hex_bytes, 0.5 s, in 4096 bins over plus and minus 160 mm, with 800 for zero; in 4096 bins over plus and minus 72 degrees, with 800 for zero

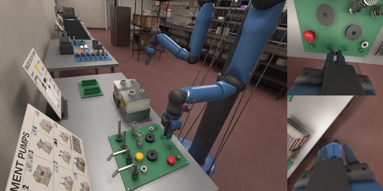R 64 365 1117, -16 99 4, 21 -1 98, 54. L 168 525 504, 0 100 -1, -36 0 93, 14. Base. Camera 589, 5 52 85, 100 -9 0

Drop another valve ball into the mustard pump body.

8008008008008008006E09D0C7F52980280294CE65800800800
